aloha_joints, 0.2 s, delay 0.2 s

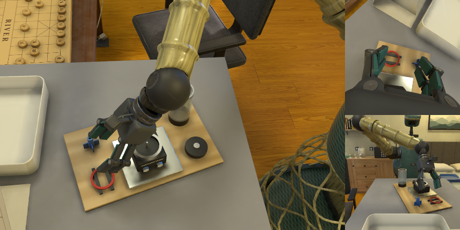R joints 126 30 55 108 -104 -55 -104, 828 -53 94, 61 4 -79, 13 -99 4, 78. Torso joints 476. Camera 808 364 813, -17 -55 -81, -98 21 7
[2.201, 0.519, 0.964, 1.892, -1.807, -0.954, -1.819, 0.70, 0.476]

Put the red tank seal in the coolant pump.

[2.118, 0.481, 0.988, 1.783, -1.749, -0.852, -1.991, 0.70, 0.476]
